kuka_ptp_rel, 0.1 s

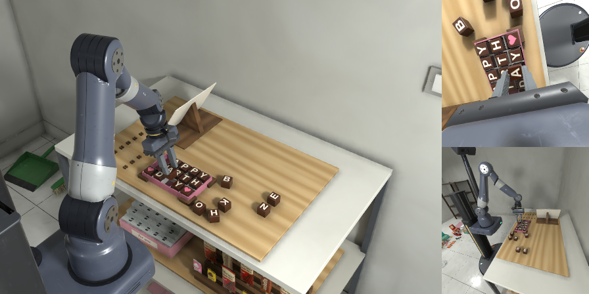R joints -20 30 105 -18 51 122, 416 71 91, 1 -26 -97, -100 -1 -1, 29. Torso joints 520. Base. Camera -393 -717 1085, 62 46 -63, 59 -81 0

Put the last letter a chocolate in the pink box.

PTP_REL {A1 -0.04, A2 -0.16, A3 0.33, A4 -0.04, A5 -0.15, A6 0.10}
GRIP(27.5)
